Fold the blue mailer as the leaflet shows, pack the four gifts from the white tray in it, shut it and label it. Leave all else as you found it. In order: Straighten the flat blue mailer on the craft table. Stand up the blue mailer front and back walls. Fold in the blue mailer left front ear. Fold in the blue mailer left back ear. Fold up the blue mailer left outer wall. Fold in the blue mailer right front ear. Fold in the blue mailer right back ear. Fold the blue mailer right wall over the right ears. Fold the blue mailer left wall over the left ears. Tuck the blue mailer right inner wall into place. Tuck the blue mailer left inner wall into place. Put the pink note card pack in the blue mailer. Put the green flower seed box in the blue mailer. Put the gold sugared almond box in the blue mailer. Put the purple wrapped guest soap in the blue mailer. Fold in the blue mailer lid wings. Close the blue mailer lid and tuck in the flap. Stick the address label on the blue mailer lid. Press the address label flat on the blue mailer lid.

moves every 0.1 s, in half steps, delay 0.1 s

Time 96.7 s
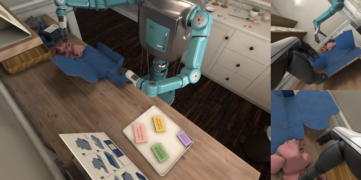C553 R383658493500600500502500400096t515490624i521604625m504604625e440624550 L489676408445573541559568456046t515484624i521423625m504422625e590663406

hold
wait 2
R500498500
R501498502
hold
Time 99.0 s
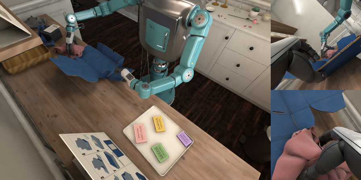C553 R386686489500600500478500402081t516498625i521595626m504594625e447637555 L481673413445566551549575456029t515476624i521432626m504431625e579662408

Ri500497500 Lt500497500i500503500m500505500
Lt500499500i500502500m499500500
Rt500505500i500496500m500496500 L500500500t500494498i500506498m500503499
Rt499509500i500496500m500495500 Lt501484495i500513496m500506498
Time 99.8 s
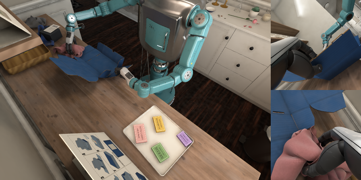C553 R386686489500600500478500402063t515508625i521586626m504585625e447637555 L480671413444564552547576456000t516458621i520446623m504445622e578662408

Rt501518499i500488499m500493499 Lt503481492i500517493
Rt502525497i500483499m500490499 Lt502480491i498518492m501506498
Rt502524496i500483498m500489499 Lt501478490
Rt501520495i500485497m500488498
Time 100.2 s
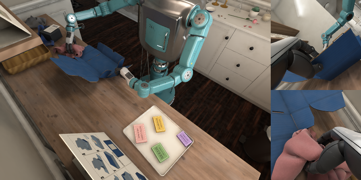C553 R386686489500600500478500402033t516527623i521573625m504577625e447637555 L480671413444564552547577457000t518459622i524447624m505446623e578662408

Rt501515496i500487497m500488498 Lt501477489i496518491m500506497
Ri500489498m500490499
Rt501510497i499489498m500492499
Rt501516494i499486496m500492499
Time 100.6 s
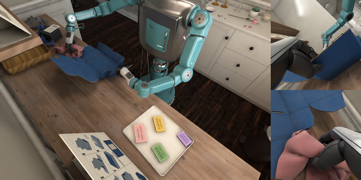C553 R386686489500600500478500402009t517539620i521562623m504564623e447637555 L480671413444564552547577456000t517459622i522447624m505446623e578662408

Rt502518493i499485495m500492498
Rt502518493i499485495m500492498
Rt502519492i499484494m500492498
Rt503520491m500491497
Rt503521491i500483494m501490497
hold
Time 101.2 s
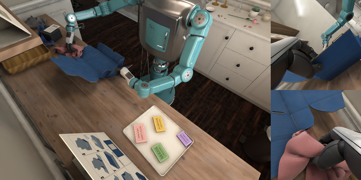C553 R386685489500600500478500402004t516540621i520560624m504559625e446637555 L480671413444564552547577456000t517459622i522447624m504446623e578662408

Ri500482493
Rt503523490i500481492m500489496
R505500494t503522490i500482493m500490496 L510500493
R512492484 L528500476
R517490474t502521491 L543500463
R517490469t502520492i498484494 L548500460
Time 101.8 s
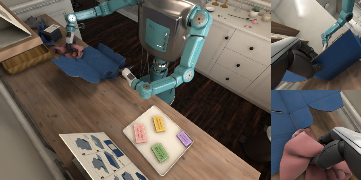C553 R388684486500600500478500402003t516540622i522558624m504558625e446637554 L485671409444564552547576456000t517459622i522447624m504446623e582662407

R519492467t502519492m500491497 L549500461500502500500t502478490i497520491m500507497
R519496467t502518493i499486495 L547500462
R519500467t502517494m501492497 L548500460e529490480
R517500469t502515494i500488495m501493497 L548500460500502500500e529488480
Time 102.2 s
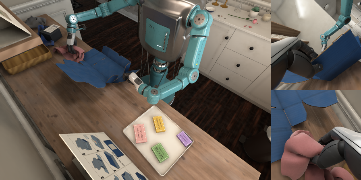C553 R392683480500600500478500402004t516539623i521558625m504557625e446638552 L495671401444564552547577456000t517460622i522448625m504447623e588660404

R517500467t501513495i500489496 L549500461e526488481
R517500467t501511497i500491497m500494498 L547500462
R515500474t500510497m500495498 L536502469
Rt500509497i499492497 L518500484
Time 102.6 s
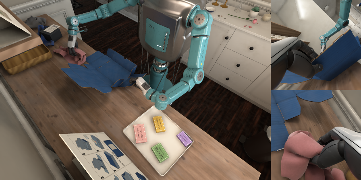C553 R396683473500600500478500402004t516538623i522558625m504557625e446639549 L505672393444564553547577456000t517460622i522448625m504447623e593658401

Rt500508497
R500502500t500507498i499494498m500496498
Rt500506498
hold
hold
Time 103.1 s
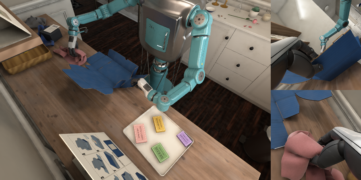C553 R396683473500600500478500402005t516538623i521558625m504557625e447640549 L505671392444564553547577456000t517460622i522448625m504447623e593658400

hold
Rt500507498 L517500486500504500500
Rt500508498 L533500473500506500500
R502506499 L541500464500506500500i497519489
R504512499i500494498m501496499 L541500464
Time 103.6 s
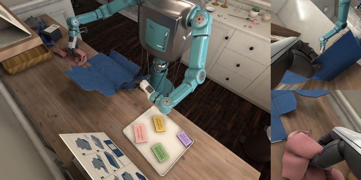C553 R396684473500600500478500402005t516538624i521558625m504557625e447640549 L511671388446564554545577455000t517460622i522448625m504447623e594656398

Rt500504499i500497499m501499499 L539500464500506500500
Rt500499500i500500499m500501500 L538500467t501482492i499515493m501504498
R499502498t500490501i500508500m500509500 L530502476501498502500t500494498i500505498m500501499
Rt500496500i500502500m500503500 L523504486503492503500t500501500i498499500m500499500
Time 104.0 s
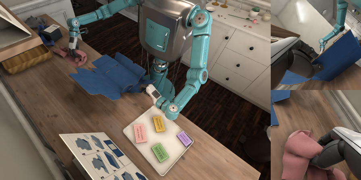C553 R396685473500600500478500402011t515534624i521560625m504560625e447640549 L518672381446564555544577454000t518461623i526449624m505447623e595654396

Rt500491500i500507500m500508500 L518506490t498501500i495498500m499498500
Rt500497500i500502500m500502500 L513504489497498499500t499499500i498500500m500500499
Rt500493500i500507500m500507500 L511504488494500495500t500500499i499500500m500499500
R500494500t500498500i500503500m500502500 L511504488494500494500t500502499i500497499m500497500
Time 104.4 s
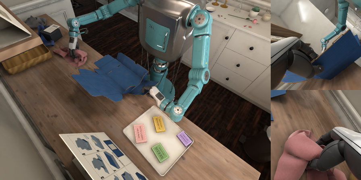C553 R396685472500600500478500402024t515527624i521566625m504566625e447640549 L522673379445564553546577455001t516462623i521446625m504446623e598653395

R504460501500494500500t500493500i500507500m500507500 L515504487496500495500t499511501i500488500m500490502
R511424501500486500500t500498500i500502500m500502500 L518500484497500497500t499507501i500492500m500495501
R530414503500476500500t500493500i500507500m500507500 L528492474t499509501i500490501m500491501
R553430508500470500500t500498500i500502500m500502500 L532486469t500511501i500490501m500488501
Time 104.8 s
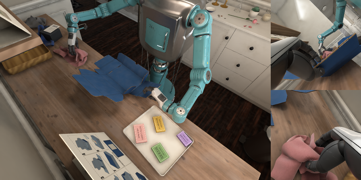C553 R399673473499600500488500401035t515522624i521572625m504572625e445636551 L526673375447567552548574453018t516471623i521436625m504438624e599651394

R569456520497466499500t500493500i500507500m500507500e501480544 L519480486493498490500t500515501i500485501m500484501
R580480533495464497500t500498500i500502500m500502500 L499474511483494478500t500502501i500498500m500498501e547490496
R586498546492464496500t500493500i500507500m500507500 L490470526476494472500t500503500i500498500m500497500
R590510553492466496500t500498500i500501500m500502500 L488470529476494472500t500506500i500494500m500494500
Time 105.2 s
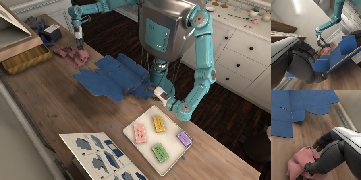C553 R415667479500600496513497401046t515517624i521578625m504578625e447632562 L527668375455578543558562447037t516480625i521427625m504428625e606649392

R591514555492466496500t500493500i500506500m500506500 L486472528476494472500t500513500i500487500m500486500
R590516553491466497500t500498500i500502500m500501500 L486472528477494474500t500501500i500499500m500499500
R590516553491466497500t500493500i500507500m500506500 L486470528475492474500t500502500i500499500m500499500
R590518553492466496500t500489500i500510500m500511500 L483474531475492474500t500502500i500498500m500498500
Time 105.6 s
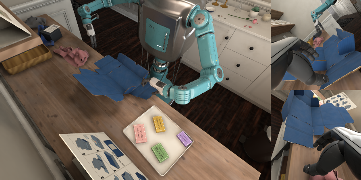C553 R434670490503600490536490407056t515511624i521583625m504582625e454626579 L525663380470592525571539442050t515486625i521421626m504420625e611644390

R590526547497466497500t500484500i500515500m500516500 L466484544478494478500t500509500i500491500m500491500
R590536539499466496500t500483499i500515500m500517500 L446496561479496481500t500501500i500498500m500499500
R591540534501466497500t500486499i500511500m500514500 L431502572480496483500t500504500i500496500m500496500
R586536533501468497500i500506499 L424504579480496483500t500503500i500497500m500497500
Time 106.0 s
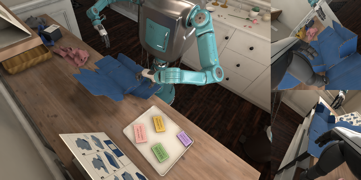C553 R453676498506599490557488419095t515492624i521601625m504602626e460624586 L516661391484598509578518440061t515491625i521415626m504415625e604642387

R555522522500480500500i500504499 L423506581481496485500t500509500i500491500m500491500
Rt500498500 L423510581483496486500t500503500i500497500m500497500
R500502500 L424518579488498489500t500505500i500495500m500495500
R498502501501500497500 L427528574492498496500
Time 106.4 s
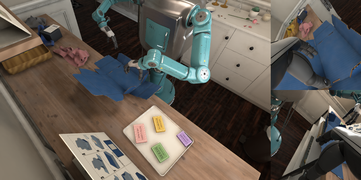C553 R460679501507599491564488424096t515487623i521606624m504606626e462625588 L500664408495600496580502441074t515498625i521408626m504409625e585644389

R500500500 L443548558497500499500
L460568540
L479588519
L494596506
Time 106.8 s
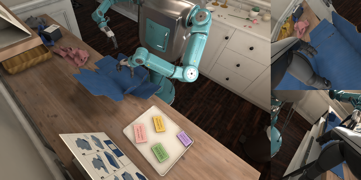C553 R460679501508599491564488424096t515487623i521606624m504606626e462625588 L490677417496600495580500441079t515500625i521406626m504406625e578649395

L500576500
L502546499
L500528500
L503526501
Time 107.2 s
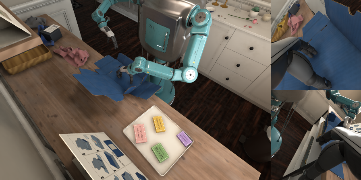C553 R460679501508599491564488424096t515487623i521606624m504606626e462625588 L490688417495600495580501441080t515501625i521406626m504406625e580653398

L502520499i500499500
Lt500495501i500501500m500502500
Lt500490501i500504500m500503500
Lt500488501i500505501m500503500
Li500505501
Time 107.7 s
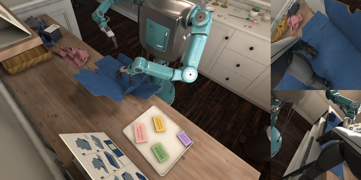C553 R461679501508599491564488424096t515488623i521606624m504606626e462625588 L490689417495600495580501441079t515501625i521406626m504408625e580653398

Lt500490501
Li500505500
R497502497 L502520499500500500500t500492501i500504500
hold
Lt500493501m500499500
Lt500494500i500502500
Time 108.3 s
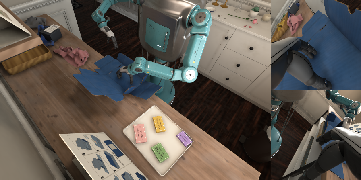C553 R460679501508599491564488424096t515488623i521606624m504606626e461625587 L490689417495600494581501441079t515502624i521406625m504409625e580653398

Lt500495500
Li500501500m500498500
R517508488 Lt500496500
R552524471500502500500
R574528449500504500500 Lt500497501
R581520430 Lm500498500
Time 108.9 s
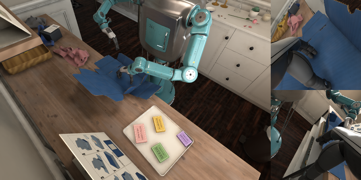C553 R467682497508599491563488424096t515487623i521606624m504606626e461629585 L490689417495600495581501441080t515502624i521406625m504408625e580654398

R544508427 Li500501500
R483500440
R441498447
R434498443m500501500
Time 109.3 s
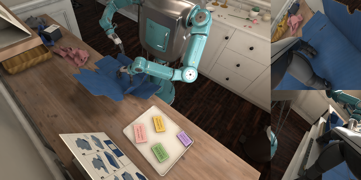C553 R471684484508599491563488423096t515488623i521606624m504606626e459641573 L490689417495600494581501441080t515502624i521406625m504407625e580654398

R453492431 Lt501497500
R481484422
R511480421m499501499
R536484428
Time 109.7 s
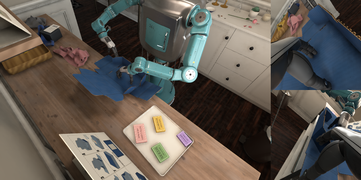C553 R464682470508599491563488423096t515488623i521606624m505605626e455648557 L490689417495600494580501441081t515503624i521406625m504407625e580654398

R555496443m499502499
R569510459
R559514475i500502499
R530508488i501503499
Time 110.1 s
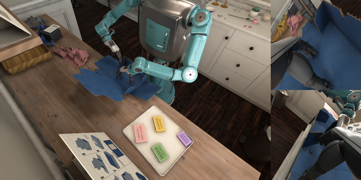C553 R476681459508599491563488423096t515487623i521604625m504607625e457654548 L490689417495600495580501441081t515503624i521406625m504407625e580654398

R492494502m500499500
R458476513
R445460511t500502500i501500500m500498500
R454450494i500499500
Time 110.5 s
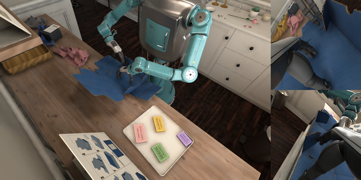C553 R473679460508599491563488423096t515488623i521606624m504606625e455651549 L490689417495600494580501441081t515502624i521406625m504407625e580654398

R456448487t500505501i500495501m500494500
R446448494t500506501m500498500
R430468505501502502500t500514503i499491502m500496501
R416498508501506502500t501525502i499485502m500493501
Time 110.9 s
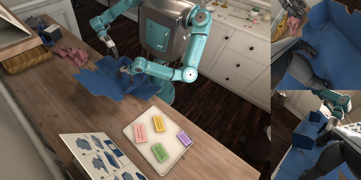C553 R462668459508599491563488423093t515494624i521601625m504602625e450646546 L490689417495600494580501441081t515502624i521406625m504407625e580654398

R408520506503510501500t500504500i500495500m500494500
R404528508503512501500t500502499i500495499m500491500
R408532494501512502500t499496499i500494499m500489500
R419538469497508499500i500498499m500490500
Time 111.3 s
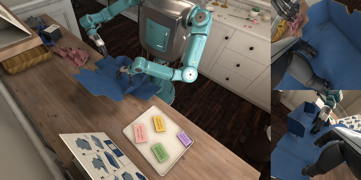C553 R443671461507599491557489419072t515505625i521591626m504593625e448644545 L490689417495600494580501441081t515502624i521406625m504407625e580654398

R427540448495506497500t500502500i500496500m500495500
R431542440492504496500i500496500m500495500
R433542435493504498500t500502499i500495500
R440540429
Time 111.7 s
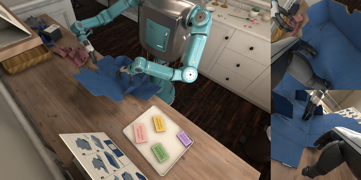C553 R428680451510599487554484417063t515507625i521584625m504584626e448644530 L490689417495600494580501441081t515502624i521406625m504407625e580654398

R472530425t500503500
R521518426i500498500m500499500
R549506461503502503500t500501500i500499500
R550496518508506506500t500498500i500503500m500503500
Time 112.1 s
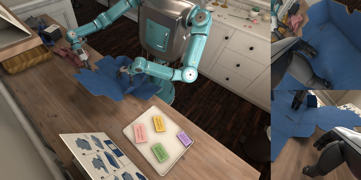C553 R426685436509599486553483417058t515510625i521582625m504582626e449643517 L490689417495600495580501441081t515502624i521406625m504407625e580654398

R546492559508506506500t500496500i500506500m500506500
R548492566506500505500t500490500i500512500m500512500
R559494553504490501500t500497500i502504500m500505500
R567494531503480497500t500494500i503506501m500507500
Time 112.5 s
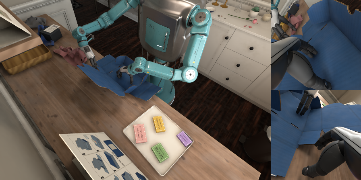C553 R436682447505599490551489415073t515503625i519592625m504591626e450647534 L490689418495600495580501440081t514503624i522407625m504407625e580654398

R564478496499478498500t500491500i503511500m500509500
R562480464499482498500t500485498i502517497m500514499
R556494440499488498500i502514495m500511499
R543510425i500508497
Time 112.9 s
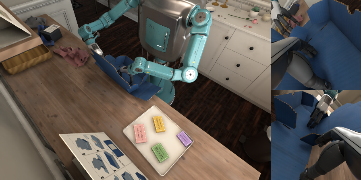C553 R449679445507599491562489422095t515492624i522604625m504599626e451649529 L490689418495600495580501440081t514503624i522407625m504407625e580654398

R528518436i499502499m500508499
R512512467i499500500m500506500
R504494505m500505500
R505470536i500501500
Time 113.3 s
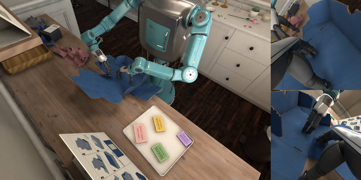C553 R455681435508599491563488423096t515488623i521605624m504608625e453649523 L490689418495600495580501440081t515503624i522406625m504407625e580654398

R506456557m500501500
R504452564
R499452563m500498500
R493454563m500497500
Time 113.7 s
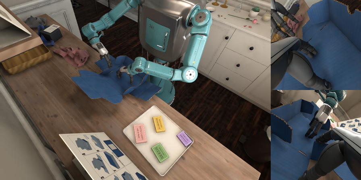C553 R456671447507599490563488423096t515488623i521606624m504609625e450647535 L490689418495600495580501440081t515503624i522406625m504407625e580654398

R490464549
R495484525
hold
hold
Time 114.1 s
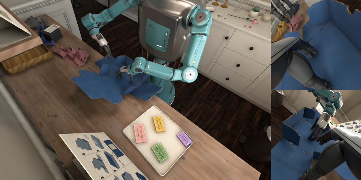C553 R455665456507599490563488423096t515488623i521606624m504607625e449645541 L490689418495600495580501440081t514503624i522406625m504407625e580654398

hold
hold
hold
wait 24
R488510542492512494500
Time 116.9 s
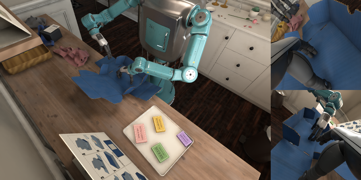C553 R455665455508599490563488423096t515488623i521606624m504607625e449645541 L490689418495600495580501440081t514503624i522406625m504407625e580654398

R479518584482524489500
R475522607477528488500 Li499500500
R478522602477528488500e552468649
R479520593479526488500e563474625
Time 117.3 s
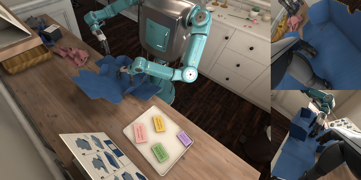C553 R451669474512596474546471416096t515488623i521606624m504606625e457643570 L490689417495600495580501440081t515503624i521406625m504407625e580654398

R480520588482524489500e581506590
R487526578483524486500t500505502i500496501e593532561
R496536560482524483500m500495500
R503542543481524479500t500510501i500492501m500494500
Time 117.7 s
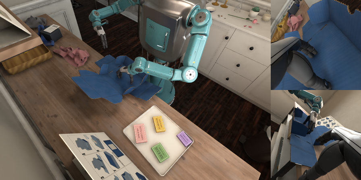C553 R448673490515589458527455415096t515491624i521603625m504605625e475646584 L490689417495600495580501440081t515503624i521406625m504407625e580654398

R509546529480524477500t500506500i500494500m500495500
R512548519480524477500t500509500i500490500m500492500
R516548516480524477500t500504500i500495500m500488500
R516546516479524475500t500508500i500492500m500488500
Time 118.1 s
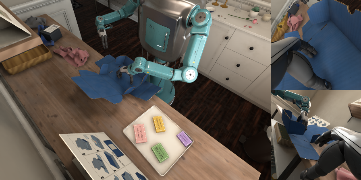C553 R451682495520579442504440420078t515500624i521592625m504595625e492655585 L490689417495600495580501440081t515503624i521406625m504407625e580654398

R516546516479522475500t500511500i500489500m500488500
R515548514480522477500t500512500i500488500m500488500
R515548514480524477500t500511500i500488500m500488500
R517556501484520482500t500510500i500495500m500495500
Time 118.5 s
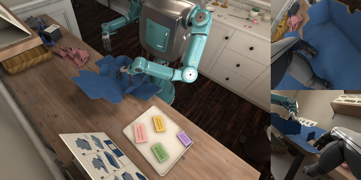C553 R454691497521565427479430432052t515513624i521579625m504579625e507662580 L490689417495600495580501440081t515503624i521406625m504407625e580654398

R521574479491510490500t500503500i500495500m500495500
R518576450496504495500t500502500
R512562427t500501500m500499500e491528451
R508518432502498499500t501510498i500493499m500497499
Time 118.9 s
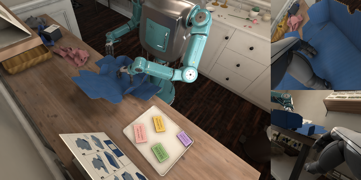C553 R458705488520560422472427437042t515517625i521574625m504575625e510669569 L490689417495600495580501440081t515503624i521406625m504406625e580654398

R503462463504496501500t500501500i500499500m500499500
R498422486507490502500t500499500i500502500
R494414489511478501500t499497501
R492420482513470502500t500499500i500503500
